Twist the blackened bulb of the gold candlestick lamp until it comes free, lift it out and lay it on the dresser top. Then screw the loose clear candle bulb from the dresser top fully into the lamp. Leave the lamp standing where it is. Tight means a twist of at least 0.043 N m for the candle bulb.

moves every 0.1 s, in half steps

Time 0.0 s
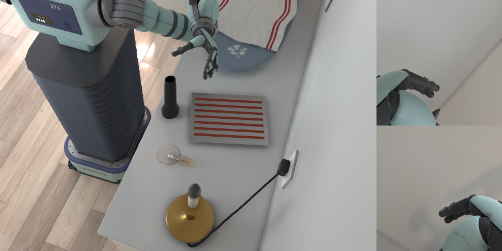C562 R354672400583502445445519419081t513490603i518589604m503590605e282665497 L510677390436500423423505564081t513510603i518411604m503411605e523743475

R500498500 L500498500
hold
Li501500500
R498498501 L498496501m501500500
Li502500500m502500500
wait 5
L498498499
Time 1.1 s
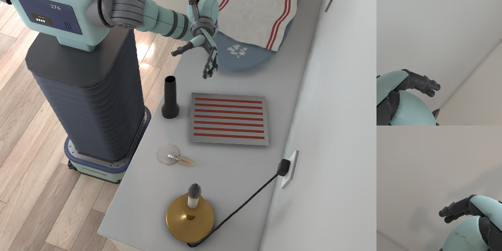C562 R354672400583502445445519419081t513490603i518589604m503590605e282665497 L510677390436500423423505564081t513510603i520411604m505411605e523743475

L491500488502504499500
L478500473501512498500e510498468
L463502454503520495500e514498446
L448504438506526492500e520488430
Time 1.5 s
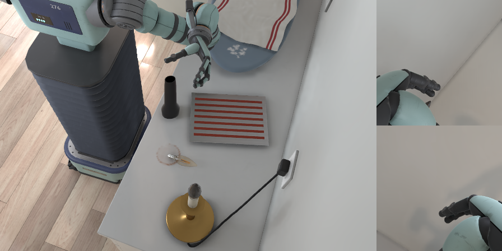C562 R354672400583502445445519419081t513490603i518589604m503590605e282666497 L503678383428503431431505572081t513510603i520411604m505411605e525742469

L428504426509532487500e522480415
L409504419509534481500e522470401
L392506418510536475500e518456391
L381510421511538466500e515440390
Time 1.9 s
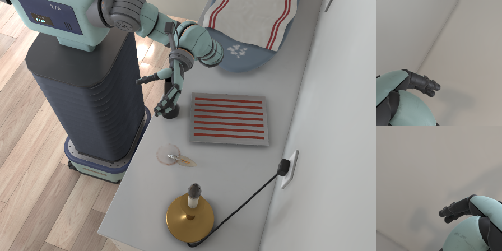C562 R354672400583503444445519419081t513490603i518589604m503590605e282666497 L482680365414521453454509588081t513510603i520411604m505411605e530736447

L378514426513536455500e512422391
L384520432511530449500e505408397
L403526440509522444500e498396411
L431532444510514437500e495386429
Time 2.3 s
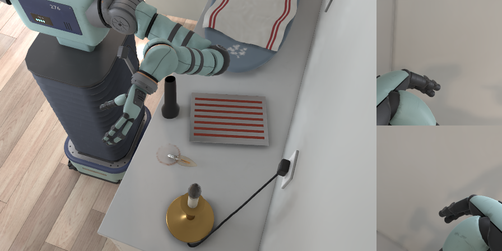C562 R354672399583503444445519419081t513490603i518589604m503590605e282665497 L459687351423558474479514597081t513510603i520411604m505411605e531716425

L463530448507504434500e493376450
L501522452504496432500e490378472
L540512458503488435500e490382494
L575500463502480439500e492390515
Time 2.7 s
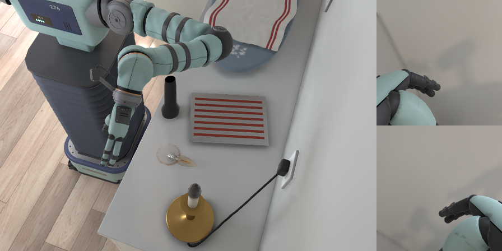C562 R354672400583502444445519419081t513490603i518589604m503590605e282665497 L463693340462589475482520596081t513510603i520411604m505411605e529690418

L602488470502474446500e493406529
L616478483500470454500e494420539
L621470496500468463500e496436545
L616468506502470470500e497452542
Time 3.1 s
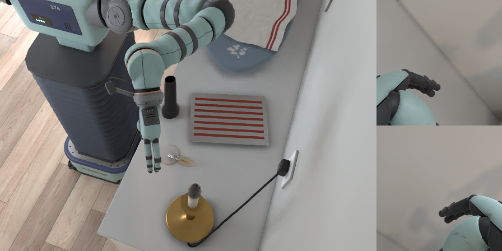C562 R354672400583502445445519419081t513490603i518589604m503590605e282666497 L489689336498596472469526591081t513510603i520411604m505411605e528671426

L599474512502476477500e497464536
L579478516502480483500e500476531
L553482512501486489500e501488518
L525490508500492494500
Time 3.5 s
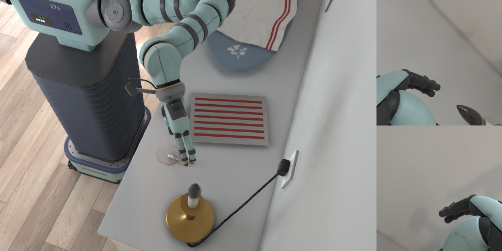C562 R354672400583502445445519419081t513490603i518589604m503590605e282665497 L505685338512596473460529587081t513510603i520411604m505411605e528666433

L507494504
hold
hold
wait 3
L497494505
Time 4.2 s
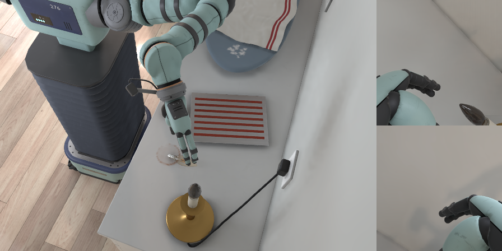C562 R354672400583502445445519419081t513490603i518589604m503590605e282665497 L505685338513596474460529587081t513510603i520411604m505411605e528665433

L498494507
hold
hold
hold
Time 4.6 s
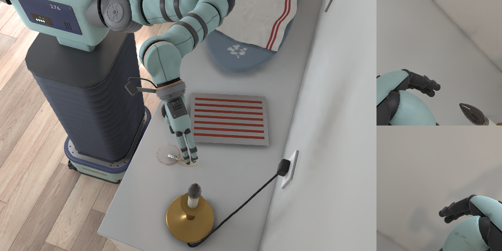C562 R354672400583502445445519419081t513490603i518589604m503590605e282665497 L505685339513596474460529587081t513510603i520411604m505411605e528665434

L500496500500504500500t500497501i500506501m500504500
L503498497502510501500t500491501i500512501m500509500
L506500492506516500500t500489501i500514501m500512500
L509500487508522500500t500488500i500505500m500512500
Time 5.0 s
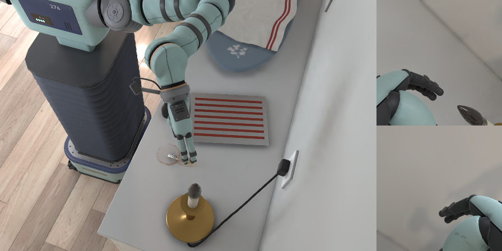C562 R354672400583502445445519419081t513490603i518589604m503590605e282665497 L506686337510597476468526591066t513501605i520424606m505421605e528665434

L510502483508528500500t500496500i500504500m500505500
L509504481510532499500t500496500m500504500
L509504481510534499500t500490500i500505500m500505500
L511502480508534500500t500498500i500501500m500502500
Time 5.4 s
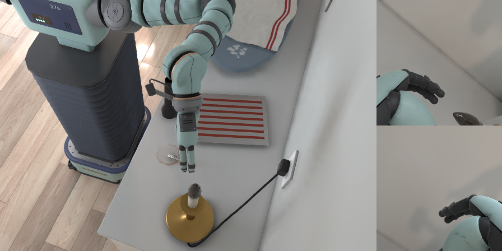C562 R354672400583503445445519419081t513490603i518589604m503590605e282665497 L508687332505598482492518598053t513493605i520427606m505427605e528668431

L511502480508532500500t500490500i500505500m500505500
L509504481510532499500t500503500i500499500m500499500
L509504481510534499500
L509506481510534499500
